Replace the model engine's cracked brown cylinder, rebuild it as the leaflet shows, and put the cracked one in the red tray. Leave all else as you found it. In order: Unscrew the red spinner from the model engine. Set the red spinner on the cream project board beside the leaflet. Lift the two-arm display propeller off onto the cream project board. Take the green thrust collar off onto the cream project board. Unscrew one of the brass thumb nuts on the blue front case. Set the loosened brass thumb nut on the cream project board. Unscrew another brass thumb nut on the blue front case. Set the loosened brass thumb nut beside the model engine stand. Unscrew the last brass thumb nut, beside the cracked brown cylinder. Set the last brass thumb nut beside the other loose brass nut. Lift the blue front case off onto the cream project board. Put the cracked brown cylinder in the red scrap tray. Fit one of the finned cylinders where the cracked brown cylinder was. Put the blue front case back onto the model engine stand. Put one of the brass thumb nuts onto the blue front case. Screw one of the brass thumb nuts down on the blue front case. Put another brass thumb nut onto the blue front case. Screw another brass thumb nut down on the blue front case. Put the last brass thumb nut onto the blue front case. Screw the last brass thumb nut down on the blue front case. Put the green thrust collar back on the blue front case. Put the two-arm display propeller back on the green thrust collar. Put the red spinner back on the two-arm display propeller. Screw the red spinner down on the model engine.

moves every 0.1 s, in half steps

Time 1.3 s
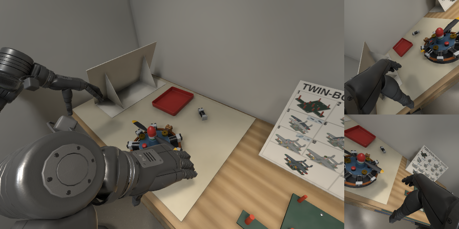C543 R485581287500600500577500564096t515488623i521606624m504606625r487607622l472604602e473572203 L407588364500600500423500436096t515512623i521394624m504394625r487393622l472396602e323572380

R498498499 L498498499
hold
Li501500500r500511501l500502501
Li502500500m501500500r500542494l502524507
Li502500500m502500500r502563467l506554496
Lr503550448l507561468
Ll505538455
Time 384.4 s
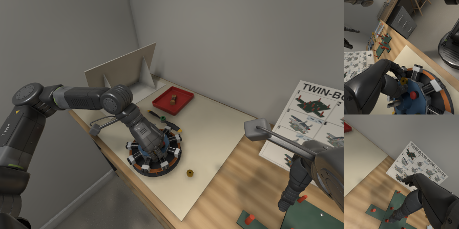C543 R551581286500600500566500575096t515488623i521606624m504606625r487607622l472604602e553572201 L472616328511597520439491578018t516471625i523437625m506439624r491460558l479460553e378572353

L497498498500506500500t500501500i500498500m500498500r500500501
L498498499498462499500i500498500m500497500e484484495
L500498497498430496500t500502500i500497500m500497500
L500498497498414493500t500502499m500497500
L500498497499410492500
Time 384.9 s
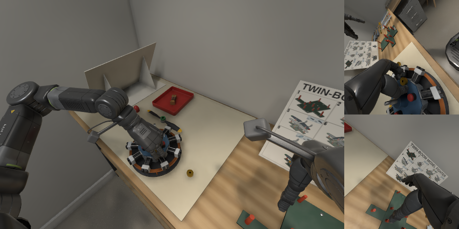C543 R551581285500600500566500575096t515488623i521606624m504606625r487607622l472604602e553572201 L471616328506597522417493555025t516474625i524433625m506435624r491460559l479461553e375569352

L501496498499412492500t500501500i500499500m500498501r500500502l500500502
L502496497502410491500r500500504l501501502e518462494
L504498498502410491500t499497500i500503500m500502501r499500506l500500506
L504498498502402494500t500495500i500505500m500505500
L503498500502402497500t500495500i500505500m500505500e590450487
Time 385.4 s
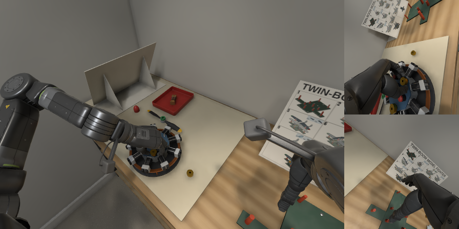C543 R551581285500600500566500575096t515488623i521606624m504606625r487607622l472604602e553572201 L471616328494597523402499480022t515472624i524435625m506435625r490460565l479462559e381561350

L503496500502414497500t500496500i500505500m500505500r500500501
L502496501501440498500t500499500i500501500m500502500
L498498499500488500500t501493498i499502499m500503498r500500499l500500499
L497498498500536500500t503487496i499504498m500504497r500500497l501500497
L494498498499574502500t502491498i500503499m500502499e426532513
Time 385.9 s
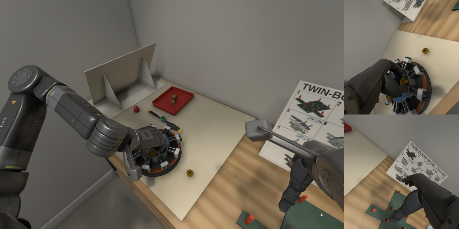C543 R552581285500600500566500575096t515488623i521606624m504606625r487607622l472604602e553572201 L472616328488597521413500450018t515471624i523437625m506438625r490460565l478461559e390556349

L494498498498594503500t502491498i500504499m500503499r500500497l501499497
L494498498498598503500t501490497m500504498r500500497l501499497
L496498499496592505500t500489497i499506498m499505498
L496498499499588507500t500488497i498507498m499506498r500500497l500500498
L497498498501588508500t500488496l500500498
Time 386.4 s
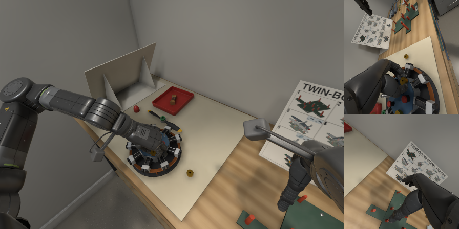C543 R551581286500600500566500575096t515488623i521606624m504606625r487607622l472604602e553572201 L471616328502597523404495528017t516469624i524437625m506438625r490460560l479460554e374566351

L497498500502590507500r500499497l500500498e508522509
L497496500502590507500t500490497i499505498m500504498
L496496499503580505500t500497499i500502499m500501499r500500501l500500501
L497498498502564504500t499500500i501500500m500499500
L497496498502536501500t499501500i500499500m500498500
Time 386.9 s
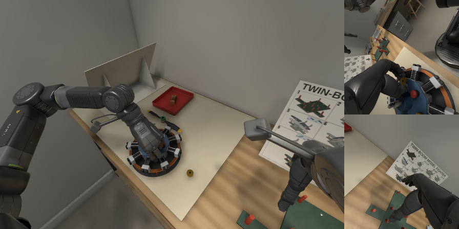C543 R551581286500600500566500575096t515488623i521606624m504606625r487607622l472604602e553572201 L471616328512597519444491582019t517471624i524437625m505438625r490460559l478460554e379572353

L497498498502516501500t499501500i500498500m500497500
L498498499t499502500i500497500m500497500
Lt500503500i500497500m500497500
hold
L498498499500488500500t500501500m500498500r500500502l500500502
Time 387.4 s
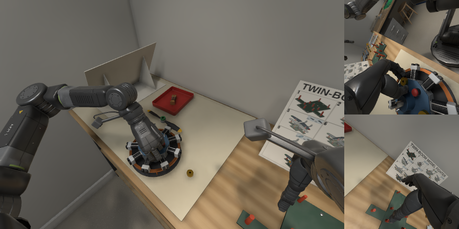C543 R551581285500600500566500575096t515488623i521606624m504606625r487607622l472604602e553572201 L471616328513597519450490586026t516474624i524433625m505434625r490460560l478460554e380572353

L498498499498468499500t499500500i500499500m501498500e484484495
L498496499498442496500t499500500r500500502
L501496498498422493500r500500502l500500502
L501498498499412492500r500500502
L502498497499412492500r500500502
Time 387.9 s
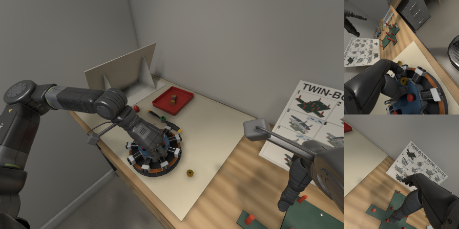C543 R551581285500600500566500575096t515488623i521606624m504606625r487607622l472604602e553572201 L471616328505597523414493550028t515474624i524432625m506432625r490460563l478460557e374567351

L502496497499414492500r500500502l501500502
L502498497501412493500r500500502e523460493
L501498498502408491500t500495500i500504500m500504500r500500502l501501502
L503498500502400494500
L503496500502404497500i500504500m500504500e590454487
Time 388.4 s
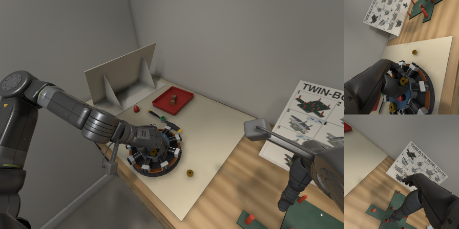C543 R551581286500600500566500575096t515488623i521606624m504606625r487607622l472604602e553572201 L471616328493597523403499474022t515472624i524435625m506435625r490460566l479461560e382558349

L504496498501420498500t500501500i500504500m500504500
L503496500501456498500i500504500m500504500
L498498499500502500500i500504500m500505500
L494498498499548502500i500505500m500499500e453518508
L491498498499582502500i500505500
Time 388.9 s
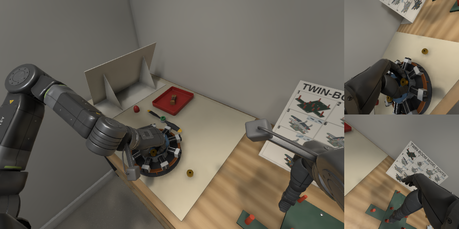C543 R552582285500600500566500575096t515488623i521606624m504606625r487607622l472604602e553572201 L472616328488597521411500453020t515473625i524440626m506438626r490460566l479461560e389555348

L491498498498598503500t500494499i499501500m500503499
L493500499498596506500t500488497i499504498m500507498r500500498l500499498
L494500501498592506500t501484496i498508496m500509497r500500497l501500497e453534504
L496500502498590506500t500486496i498509496l501500497
L496498502499590507500r500500497l501500497e496544512
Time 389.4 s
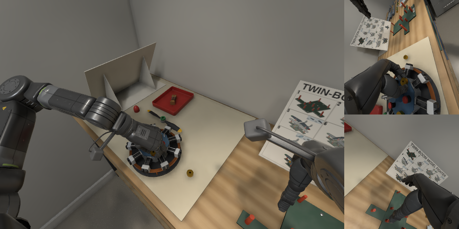C543 R551582285500600500566500575096t515488623i521606624m504606625r487607622l472604602e553572201 L471616328502597524405495532017t516471624i524439625m507439625r490460563l479461557e374564350

L496498502501594508500r500500497
L496498502502592507500t500492498i500505499m500504499r500500499l500500499
L496498502502578504500t500499500i500501500m500501500r500500502l500500501
L497498500499542502500t499501500i500499500m500499500r500500502l500500502
L498498499497494500500t499501500m500498500
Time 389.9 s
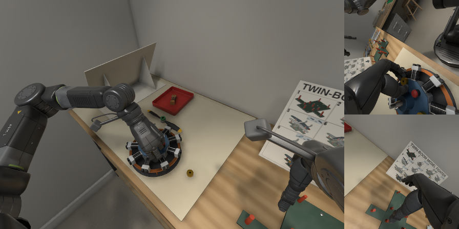C543 R552582286500600500566500575096t515488623i521606624m504606625r487607622l472604602e553572201 L471615328513597520445490583020t517473625i524437626m507439625r491460563l479461556e379572353

L498500499498452499500t499502500i500499500m500497500
L498498499499424494500t499502500i500498500m500497500
L501498498499410492500t500503500i500496500m500497500
L502498497497406490500t500501500e489462489
L502498497499408492500t499494500i500501500m500505500r499500503l500500503
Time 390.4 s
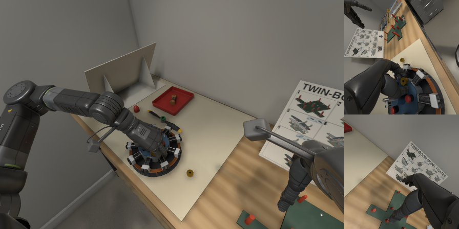C543 R551581285500600500566500575096t515488623i521606624m504606625r487607622l472604602e553572201 L471616328503597523407494535027t516475625i524434626m507434625r491460563l479461557e374567351

L502496497502408491500i500501500
L504496498502410491500t499494500m499506500l500500502
L503498500501420493500t500497499i500502499m499502499
L500498500501438496500t502491498i499505499m499504498r500499498l500500498
L498498499500484500500t503485496i499507499m500506497r500500497
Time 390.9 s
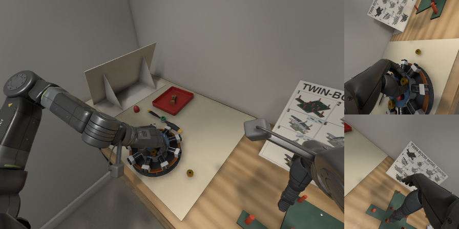C543 R551581286500600500566500575096t515488623i521606624m504606625r487607622l472604602e553572201 L472616328492597523406500467019t514471625i524437625m506438625r490460566l479461559e384559350

L498496496500530503500t503485495i499506498m500506497l501500497e476506501
L497498498498566503500t503484495i499507498m500507497r500500497
L497498498498584506500r500500497l501499497
L497498498497592508500t501485496r500500497
L497498498498592509500r500500497l500500498
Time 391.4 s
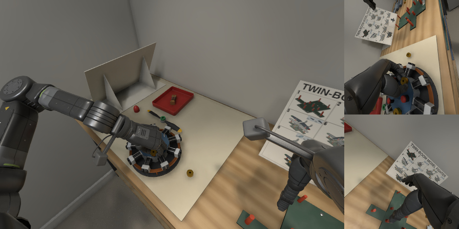C543 R551581286500600500566500575096t515488623i521606624m504606625r487607622l472604602e553572201 L471616328500597524402496518016t517470624i524437625m506439625r490460561l479460555e375565351

L497496498499596507500r500499497l500500498e499546512
L497498498502598507500
L495498496502590507500t497485495r500499498l500499498
L495498496503574505500
L495498496503548502500
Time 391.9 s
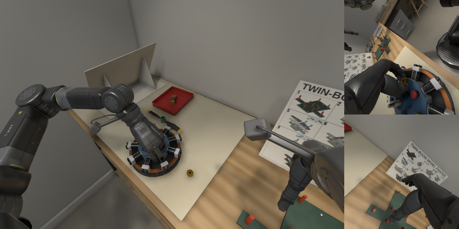C543 R551581286500600500566500575096t515488623i521606624m504606625r487607622l472604602e553572201 L471616328511597520442491581016t520470624i523438625m506440625r490459558l478459552e379574353

L498498499502522501500t493485495r500499499l500499499
L498498499
L498498499500502500500t491486495r500499499
hold
hold
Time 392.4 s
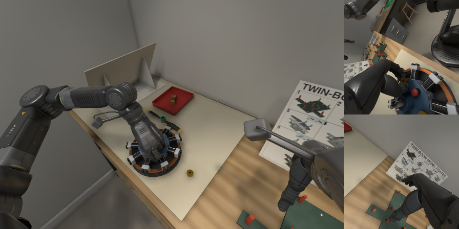C543 R551581285500600500566500575096t515488623i521606624m504606625r487607622l472604602e553572201 L471616328513597519450490586016t520470624i523437625m506440625r490458556l478458551e380575354

Lt494490498i500505499m500504499r500499500
Lt499498500i500501500m500501500r500499500
Lt500501500i500499500m500499500r500501500
L498498499t500501500i500498500m500499500r500501500
Lt499502500i500498500m500498500
Lt499502500i500497500m500497500
Lt498507500i500494500m500491500r500501502l500501501
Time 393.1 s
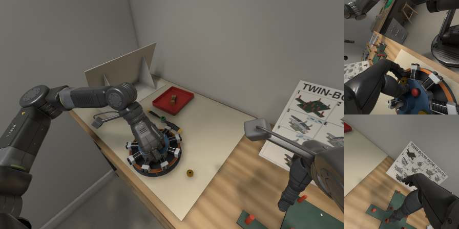C543 R551581286500600500566500575096t515488623i521606624m504606625r487607622l472604602e553572201 L471616328513597519450490586022t521472625i524435625m506437625r490458556l478458551e380575354

Lt496505500r500502503l500500503
Lr500501506l500501503
Lt497501500l501502506
L498494499t498500500r500501503
L498486499m501500500r500500502l500500503
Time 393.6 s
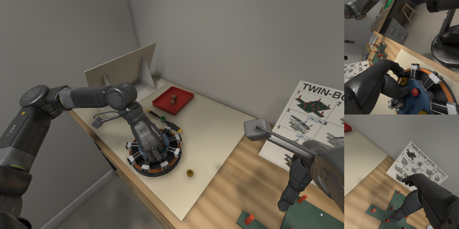C543 R551581286500600500566500575096t515488623i521606624m504606625r487607622l472604602e553572201 L471615328513597519450490586033t516477625i524429626m506429625r490460563l479461557e380575354

L498474499r500500502l500500502
L500462497500498500500
L505456497500494500500r500500502e508476496
L516464492498484499500e511476496
L528476487500472497500e514474496
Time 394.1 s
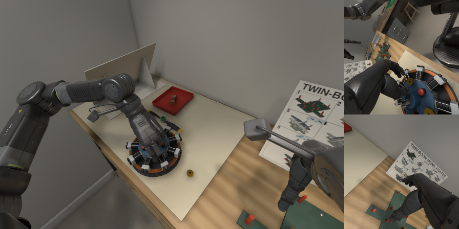C543 R551581286500600500566500575096t515488623i521606624m504606625r487607622l472604602e553572201 L473607328512597519446491584033t516477625i524429626m507429625r490460565l478461559e382570353

L543490481498458496500
L554500477498448496500
L561512474498440493500
L564518474498438493500
L564526471499438492500e561462484
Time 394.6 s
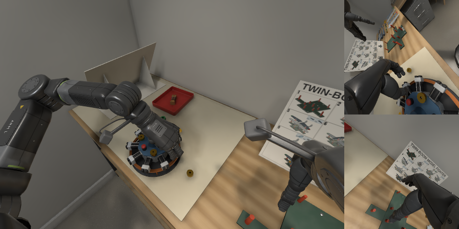C543 R551582286500600500566500575096t515488623i521606624m504606625r487607622l472604602e553572201 L486609323506597522415494552033t516477625i524429626m507429625r490460566l478461559e390564352

L562534473501438493500e569460480
L559544473501440493500
L554550477501446493500
L543554481502458494500
L530550488501470496500
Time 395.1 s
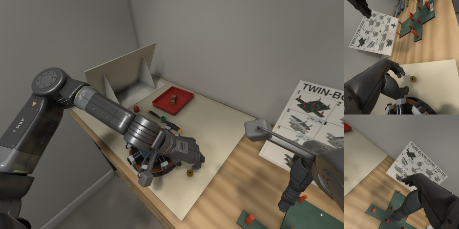C543 R552581285500600500566500575096t515488623i521606624m504606625r487607622l472604602e553572201 L501620317500597524400499506033t516477625i524429626m507429625r490460566l478461559e409558347

L512540494500484497500
L502526497501494498500
L497512500501498498500
hold
L497498500
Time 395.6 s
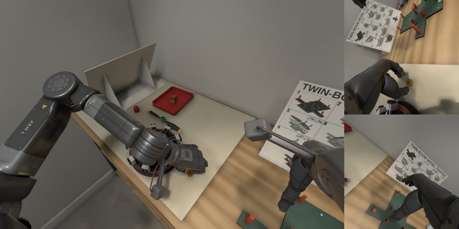C543 R551581285500600500566500575096t515488623i521606624m504606625r487607622l472604602e553572201 L503626316500597524400500499033t516477625i524429626m507429625r490460566l478461559e414561346

hold
hold
L497504500
L497512500
L494520501e506506499
L496524499
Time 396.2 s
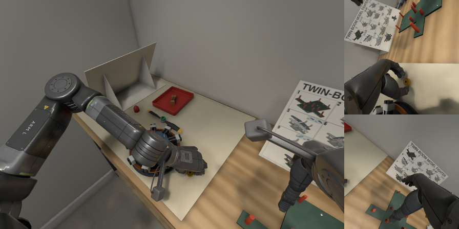C543 R552582285500600500566500575096t515488623i521606624m504606625r487607622l472604602e553572201 L503630316500597524400500498033t516477625i524429626m507429625r490460566l478461559e414562347

L497522500
L497516500
L497506500
hold
hold
Lt499495500i500504500m500504500
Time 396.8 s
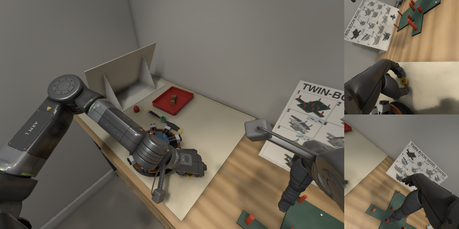C543 R552581285500600500566500575096t515488623i521606624m504606625r487607622l472604602e553572201 L503633316500597524400500499033t516477625i524429626m507429625r490460566l478461559e415564347

Lt499494500i500505500m500505500
Lt500494500i500506500m500505500
Lt500494500i500506500m500506500
Lt500495500i500506500m500505500
Lt500499500i500506500m500501500
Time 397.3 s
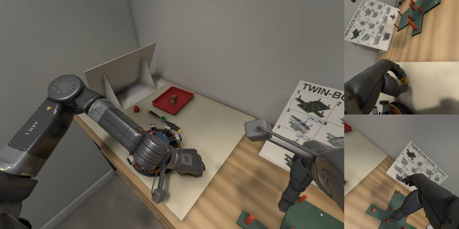C543 R552581285500600500566500575096t515488623i521606624m504606625r487607622l472604602e553572201 L503633316500597524400500499019t515471625i524438626m507436626r490460566l478461559e415564347

Lt500495498i500502499m499502499
Lt501489497i499503499m499505498r500499498l501500498
Lt502485496i499504498m500506498r500500497
Lt501488497l501500497
Li499506498r500500497
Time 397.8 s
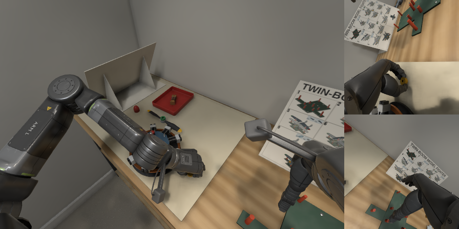C543 R552581285500600500566500575096t515488623i521606624m504606625r487607622l472604602e553572201 L503633316500597524400500499017t515469625i524438626m507436626r491460563l479461557e415564347

Lm499507497r500500497l500500497
Lt501488496r500500497
Lr500500497l500499498
Lr499500497l500499498
Lt501487496r499499498l500499498
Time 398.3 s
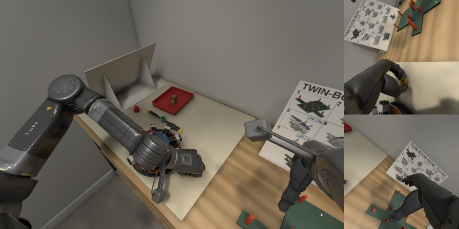C543 R552581285500600500566500575096t515488623i521606624m504606625r487607622l472604602e553572201 L503633316500597524400500499017t515469624i524438625m506436625r490460558l479460553e415564347

L498490499i499506498l500499498
L498478499r500499499
L496462502500494500500i499507498m500507497r500499499
L494448508500486500500t501486496r500499499l500499499
L489442514500468500500r500499499
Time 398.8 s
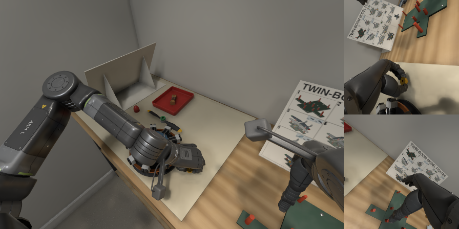C543 R552581285500600500566500575096t515488623i521606624m504606625r487607622l472604602e553572201 L502625317498597524400500492016t515469624i524438625m506437625r490459557l478458551e414561346

L487442520500450500500r500498499e505456481
L483450525500438500500i498507498m500508497e517454472
L481456531502430501500t500485496e522460472
L478466534502424501500e528468471
L478470534500420500500e531472471
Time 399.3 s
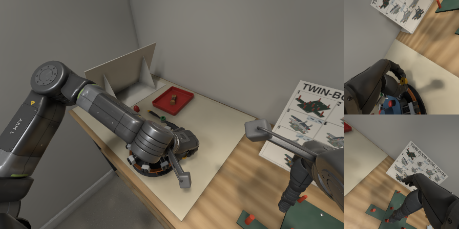C543 R552582285500600500566500575096t515488623i521606624m504606625r487607622l472604602e553572201 L498614324485597519422500438016t515469625i523439625m506437625r490457556l478458551e417551340

L478476534500420500500e532478472
L477480535502422501500e533486475
L477484535502422501500e533492478
L476486537500420500500e532496479
L476488534500420500500
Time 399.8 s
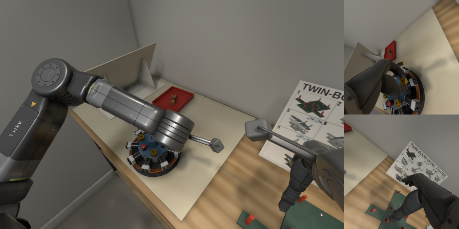C543 R552582285500600500566500575096t515488623i521606624m504606625r487607622l472604602e553572201 L492610333477597504480500402016t515469625i523439625m506437625r490457556l478458551e425547334

L474490536502420501500
L474490536502422501500e526500483
L473494537500422500500e525496481
L474494536500420500500e520504488
L474496536500420500500e520518498
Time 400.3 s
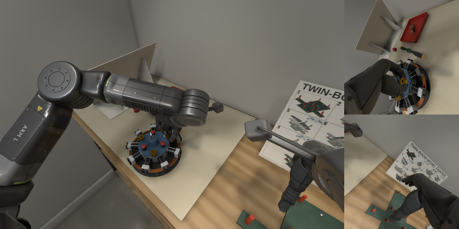C543 R551581285500600500566500575096t515488623i521606624m504606625r487607622l472604602e553572201 L486608341479597488549500413016t515469625i523439625m506437625r490457556l478458551e430547331

L474500536500420500500e520518498
L473502535500422500500e517506491
L475504531502430501500e515498484
L479504527502440501500e515498484
L482508519500456500500e513504493
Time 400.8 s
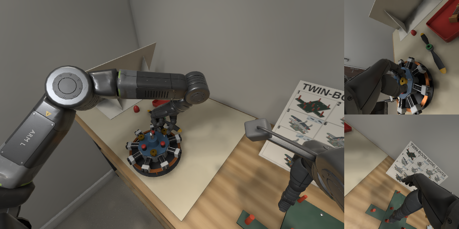C543 R552581285500600500566500575096t515488623i521606624m504606625r487607622l472604602e553572201 L481610348489597478590501457016t515469625i523439625m506437625r490457556l478458551e434549329

L487508513500472500500e508508499
L492506507500486500500
hold
hold
hold
L497504500
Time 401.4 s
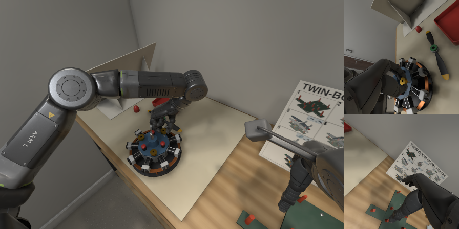C543 R552581285500600500566500575096t515488623i521606624m504606625r487607622l472604602e553572201 L480611350491597477594501466016t515469625i523439625m506437625r490457556l478458551e435550329

L497508500
L497512500
L497510500
L497510500
L497508500
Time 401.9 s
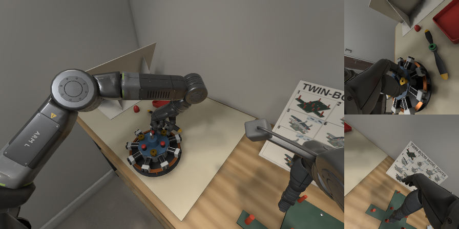C543 R552582285500600500566500575096t515488623i521606624m504606625r487607622l472604602e553572201 L480614350491597477594501466016t515469625i523439625m506437625r490457556l478458551e435551330

hold
L497500500
hold
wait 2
L497498498500522500500
L498498496500548497500
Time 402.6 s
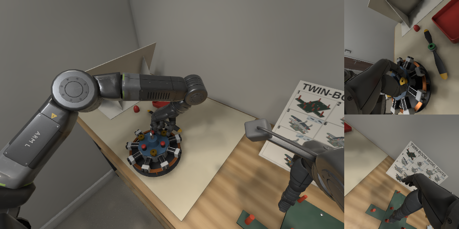C543 R552582285500600500566500575096t515488623i521606624m504606625r487607622l472604602e553572201 L480615350490597478592501461016t514469625i523439625m506437625r490457556l478458551e435551330

L498498493500578497500
L499498494498602496500e457470512
L499498494497612495500
L498498496495614493500
L497498495492614494500
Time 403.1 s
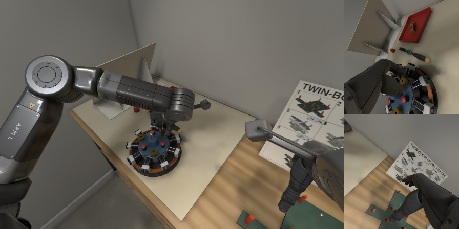C543 R552581285500600500566500575096t515488623i521606624m504606625r487607622l472604602e553572201 L481615349479597489532496405016t515469625i523438625m506437625r490457556l478458551e423543333

L498498496490614497500e413490533
L498498496491614498500
L497498495493612499500e409514538
L497498495494614501500m500506498
L495498496497616500500e409532535
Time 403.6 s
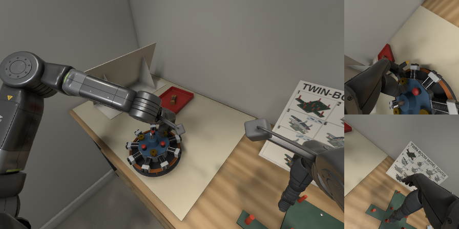C543 R551581285500600500566500575096t515488623i521606624m504606625r487607622l472604602e553572201 L480615349477597506438490422016t516469625i523438625m506437625r490457556l478458551e400544342

L494498495498614499500
L494498495498610499500
L494500498498604499500
L494498498500600500500
L494498498500598500500t498485495
